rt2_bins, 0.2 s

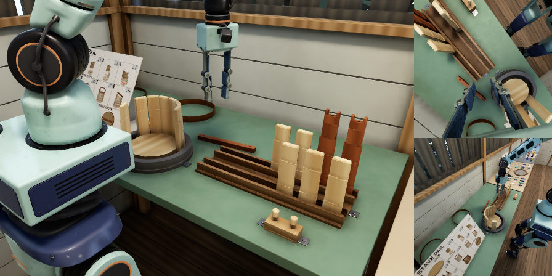R 452 -55 239, 0 1 -100, -91 41 0, 42. Base. Camera -274 -572 545, 71 54 -45, 60 -80 -1

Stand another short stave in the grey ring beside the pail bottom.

0 141 86 127 128 129 153 178 128 128 128
